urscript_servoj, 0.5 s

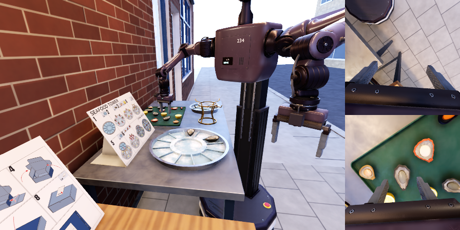R joints 87 111 -118 115 -60 -11 -105, 231 -485 78, 0 0 -100, 27 -96 0, 63. L joints -28 111 12 117 -65 8 126, 380 389 197, 0 0 -100, 0 100 0, 110. Torso joints 786. Base. Camera 973 535 482, -59 -74 -33, -77 63 -5
servoj([1.5118, 1.9302, -2.0623, 2.0013, -1.0558, -0.1968, -1.8345]) # right
rq_move(110) # right
servoj([-0.4958, 1.9407, 0.2013, 2.0414, -1.1387, 0.1478, 2.2027]) # left
rq_move(0) # left
set_torso([0.786])
set_base([0.000, 0.000, 0.0000])

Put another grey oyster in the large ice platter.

servoj([1.4873, 1.8772, -2.1203, 1.9682, -0.9726, -0.2068, -1.8390]) # right
servoj([-0.4975, 1.9420, 0.2025, 2.0408, -1.1380, 0.1485, 2.2031]) # left
set_base([0.000, 0.000, 0.0003])
